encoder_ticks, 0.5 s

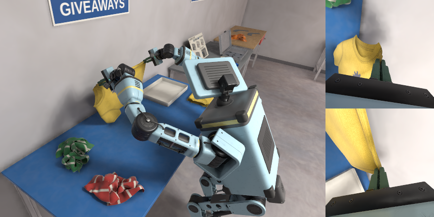R joints 145 29 -86 69 65 -66 -46, 769 -215 1149, 84 0 -54, 54 0 84, 3. L joints 142 29 -81 68 61 -69 -48, 772 220 1149, 84 1 -55, 55 0 84, 4. Torso joints 305. Base. Camera 0 958 1694, 38 -74 -56, -86 -50 8
3697,2381,1068,2833,2785,1292,1525,3,3665,2373,1129,2818,2748,1260,1501,4,305,0,0,2048

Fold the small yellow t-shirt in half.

3680,2454,1076,2996,2827,1190,1588,0,3641,2448,1137,2985,2793,1152,1565,0,305,0,0,2048
